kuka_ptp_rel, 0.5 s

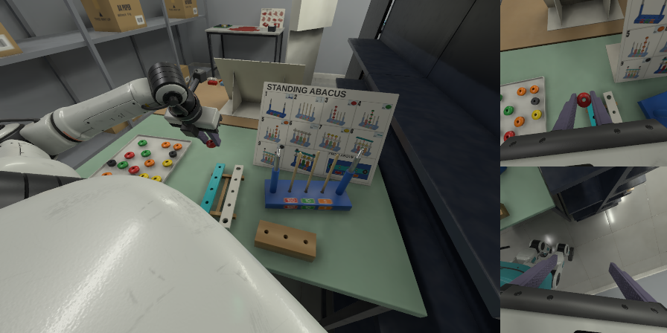R joints -15 100 58 129 -53 115 -127, 251 -340 287, 0 0 -100, 0 -100 0, 128. L joints 135 108 -123 133 -119 90 56, 375 494 140, 43 28 -86, 53 -85 -1, 33. Torso joints 340. Base. Head 46 44. Camera 127 59 493, 50 52 -69, 72 -70 0

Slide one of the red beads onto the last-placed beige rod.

R: PTP_REL {A1 -0.05, A2 -0.07, A3 -0.04, A4 0.13, A5 -0.09, A6 -0.07, A7 0.03}
L: PTP_REL {A1 -2.32, A2 -28.95, A3 -0.36, A4 -1.16, A5 9.65, A6 -2.39, A7 26.41}
L: GRIP(0.7)
SET_torso({t1 0.8})
